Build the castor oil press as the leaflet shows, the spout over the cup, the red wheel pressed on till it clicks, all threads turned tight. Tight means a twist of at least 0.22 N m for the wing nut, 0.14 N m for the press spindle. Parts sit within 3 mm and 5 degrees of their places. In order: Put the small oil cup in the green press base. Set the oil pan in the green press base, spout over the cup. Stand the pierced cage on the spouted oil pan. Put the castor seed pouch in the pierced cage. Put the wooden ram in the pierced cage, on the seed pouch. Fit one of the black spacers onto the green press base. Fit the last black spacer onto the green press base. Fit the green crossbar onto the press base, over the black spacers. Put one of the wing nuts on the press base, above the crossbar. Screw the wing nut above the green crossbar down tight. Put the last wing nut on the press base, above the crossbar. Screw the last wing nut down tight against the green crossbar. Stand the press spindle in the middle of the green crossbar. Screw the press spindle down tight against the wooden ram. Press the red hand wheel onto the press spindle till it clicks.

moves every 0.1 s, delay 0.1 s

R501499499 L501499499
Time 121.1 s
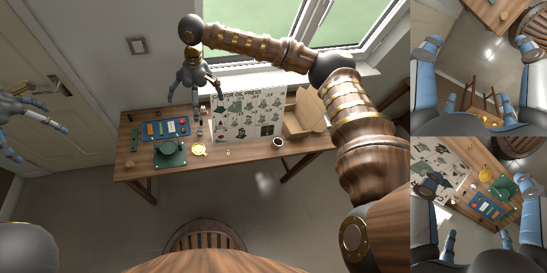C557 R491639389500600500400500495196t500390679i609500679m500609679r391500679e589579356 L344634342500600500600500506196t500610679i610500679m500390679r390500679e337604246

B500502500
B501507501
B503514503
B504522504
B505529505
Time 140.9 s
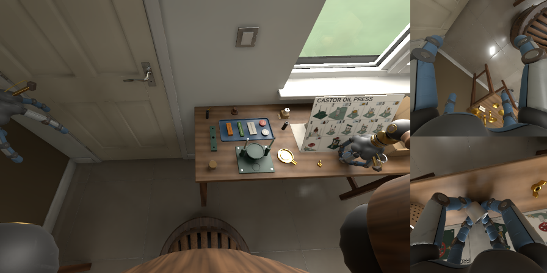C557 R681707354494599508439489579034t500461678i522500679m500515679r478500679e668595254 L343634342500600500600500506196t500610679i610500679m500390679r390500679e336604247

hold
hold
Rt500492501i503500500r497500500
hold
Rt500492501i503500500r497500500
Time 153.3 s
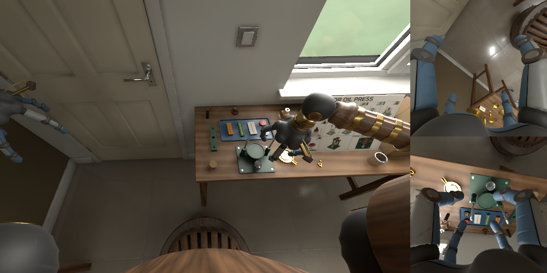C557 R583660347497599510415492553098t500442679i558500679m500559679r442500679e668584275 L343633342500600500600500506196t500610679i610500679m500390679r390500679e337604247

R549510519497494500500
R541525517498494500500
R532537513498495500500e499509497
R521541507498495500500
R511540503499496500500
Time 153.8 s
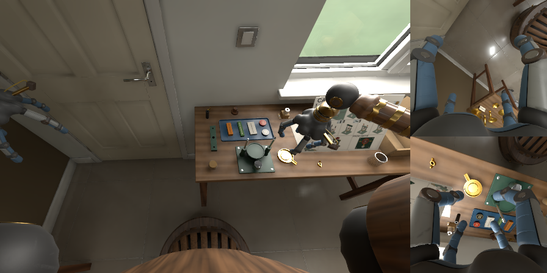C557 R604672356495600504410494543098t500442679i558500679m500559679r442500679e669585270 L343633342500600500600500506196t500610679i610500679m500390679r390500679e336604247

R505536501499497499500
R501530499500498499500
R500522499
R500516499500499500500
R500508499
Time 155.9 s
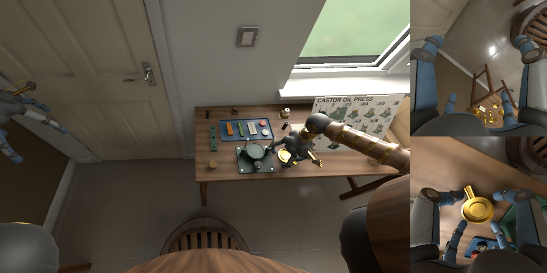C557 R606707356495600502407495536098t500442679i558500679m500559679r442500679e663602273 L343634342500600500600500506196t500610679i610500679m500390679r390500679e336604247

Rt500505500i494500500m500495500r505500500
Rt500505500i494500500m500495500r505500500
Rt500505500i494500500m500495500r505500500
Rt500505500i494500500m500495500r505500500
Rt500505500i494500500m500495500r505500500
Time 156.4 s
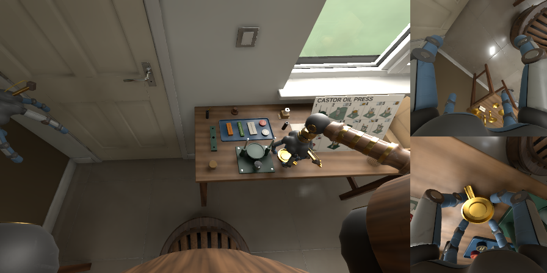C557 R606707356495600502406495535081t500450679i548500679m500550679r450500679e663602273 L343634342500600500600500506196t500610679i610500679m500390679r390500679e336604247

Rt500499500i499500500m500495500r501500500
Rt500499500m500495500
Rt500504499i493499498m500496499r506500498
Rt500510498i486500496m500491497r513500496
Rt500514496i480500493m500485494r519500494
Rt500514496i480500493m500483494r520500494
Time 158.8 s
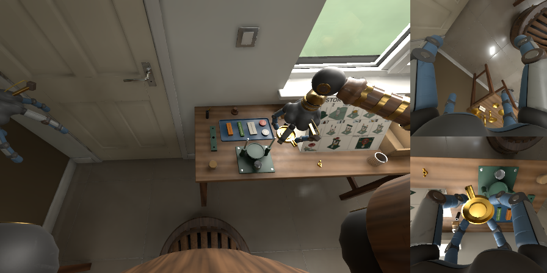C557 R583655358498600503427496569074t500453679i545501679m500546678r452500679e663583291 L343634342500600500600500506196t500610679i610500679m500390679r390500679e336604247

R460519502500510501500e480518534
R470535501500510501500i481498493m501484494r519499493
R482543500500510501500
R490544499500509500500
R497541498500508500500
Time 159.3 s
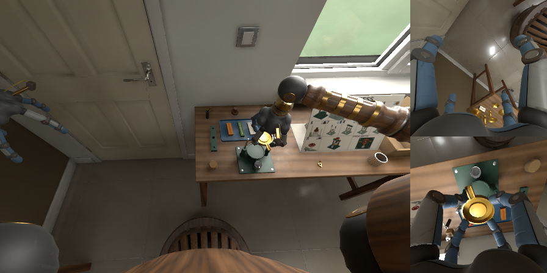C557 R565671359498600503442497581074t500452679i545500679m500545678r453500679e654597301 L343634342500600500600500506196t500610679i610500679m500390679r390500679e337604246

R500536498500507500500e494521496
R501529499501505500500e495516496
R501523500501503500500e496512497
R501517499
R501511499
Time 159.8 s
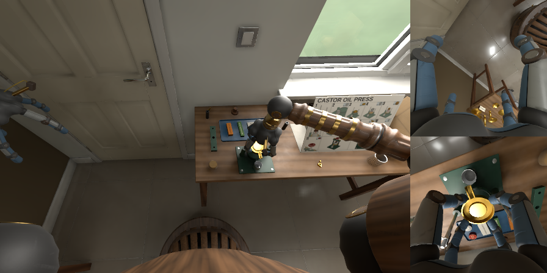C557 R565688359499600503450497587074t500452679i545500679m500545678r453500679e652606299 L343634342500600500600500506196t500610679i610500679m500390679r390500679e337604247

R501505499
Rt500514495r519498494
hold
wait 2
R500501499499500500500
R500503499
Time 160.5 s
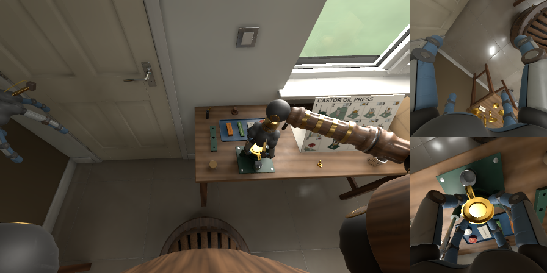C557 R565691359499600503450497587074t500452679i545500679m500545678r453500679e651607299 L343634342500600500600500506196t500610679i610500679m500390679r390500679e337604247

R500506499499500500500
R501506499
R501504499
hold
hold
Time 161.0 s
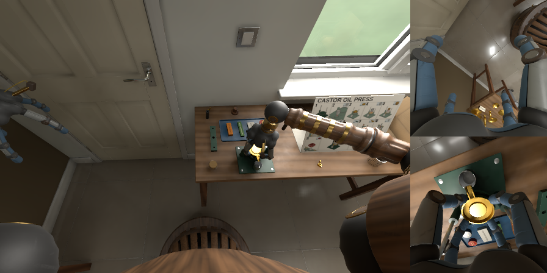C557 R565694358499600501450498587074t500452679i545500679m500545678r453500679e651608299 L343634342500600500600500506196t500610679i610500679m500390679r390500679e337604247

R501500499t500510497i485499495m500488496r514498496
Rt500503499i495500499m500496499r505499499
Rt500499500i501500500m500501500r499500500
Rt500499500i501500500m500501500r499500500
Rt500499500i501500500m500502500r498500500
Rt500498500i502500500m500502500r498500500
Rt500494500i507500500m500505500r495500500
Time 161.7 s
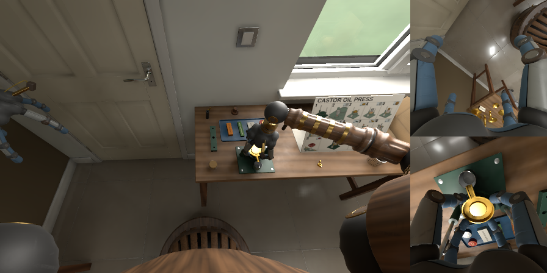C557 R565694358499600502450498587079t500450679i548500680m500548679r450500679e651608299 L343634342500600500600500506196t500610679i610500679m500390679r390500679e337604247

Rt500493500i509500499m500508500r494500500
Rt500496500i507500499
hold
Ri501500500
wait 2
R501485499t500506500i495500500m500496500r506500500
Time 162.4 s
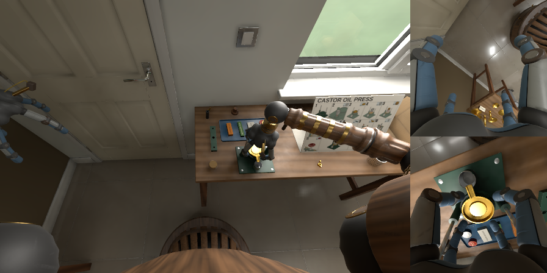C557 R565694358499600501450498587093t500444679i557500679m500556679r444500679e651608299 L343634342500600500600500506196t500610679i610500679m500390679r390500679e337604247

R502470499
R507460499t500506500i495500500m500496500r506500500e509479502
R514456498i495500500m500496500e512475498
R526456498t500503499i497500499r504500499e517472489
R537462497500499500500t500507498i491500498m500491498r510500497e520472479
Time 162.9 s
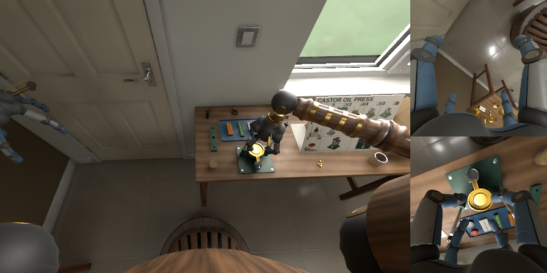C557 R569675358499600502450498587080t500451679i550500679m500551679r451500679e657597297 L343634342500600500600500506196t500610679i610500679m500390679r390500679e337604247

R546473496500496500500t500501500i499500500m500498500r500501500e521475470
R552483496499494500500t500498501e520479465
R555492496499494500500e517482464
R555497496500494500500r498500500
R555501496500494500500
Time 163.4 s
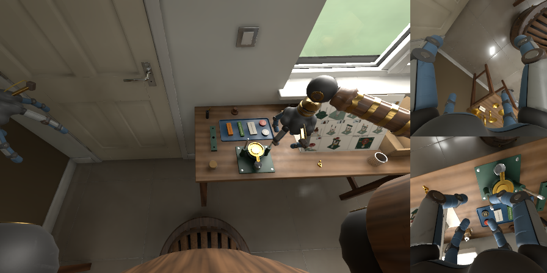C557 R595665357499600502443498582077t500452679i548500679m500548678r452500679e667585277 L343633342500600500600500506196t500610679i610500679m500390679r390500679e336604247

R555503496500494499500
R555503496500494499500e507489472
R555503496500494499500e506488474
R554503496500494499500e504492477
R554503495500494499500e503493479
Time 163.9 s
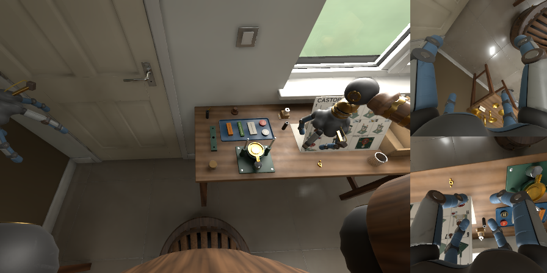C557 R625666355499600501433498574077t500452679i548500679m500548678r451500679e671581260 L343633342500600500600500505196t500610679i610500679m500390679r390500679e336604247

R555503495500494499500e502494483
R555502496500494499500e502493485
R554502496500494499500e501496489
R553503495500494499500e501495490
R554503495500494499500e500498493
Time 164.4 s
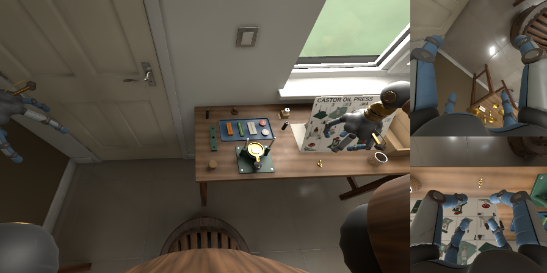C557 R655668353499600500425499566077t500452679i548500679m500548678r451500679e672577251 L343633343500600500600500506196t500610679i610500679m500390679r390500679e336604247

R554502496500494499500e500499496
R554503496500494499500e500499498
R554503496501494499500e500500501
R554502496501494499500e500500504
R553503496500494499500e500500509
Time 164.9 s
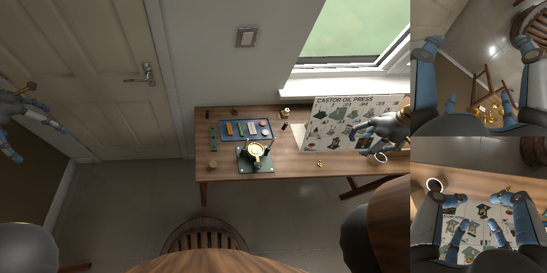C557 R685671352499600500417499556077t500452679i548500679m500548678r451500679e672578251 L343634343500600500600500506196t500610679i610500679m500390679r390500679e336604247

R552504496500494499500e500502513
R551505497500495499500e499504516
R547507496500495498500e498506515
R539509497500495498500e498506517
R528513498e497508515
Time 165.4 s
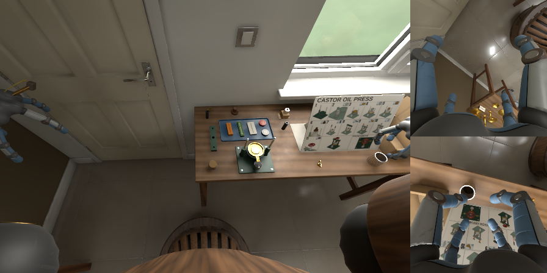C557 R713674350499600500412499547077t500452679i548500679m500548678r451500679e671580259 L343633343500600500600500505196t500610679i610500679m500390679r390500679e336604247

R517516499e497510513
R508517499e497510508
R501515499e498509505
R498508500e498505501
Re499501500
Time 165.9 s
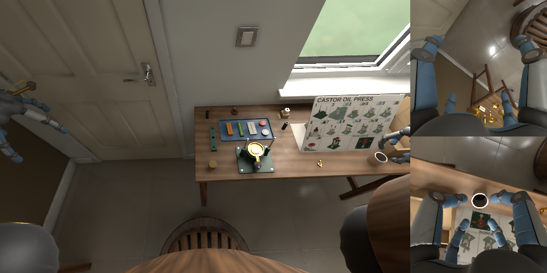C557 R720682349499600500411500546077t500452679i548500679m500548678r451500679e670584262 L343633342500600500600500506196t500610679i610500679m500390679r390500679e336604247

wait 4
R499498499
hold
R499498499
hold
hold
R498509499
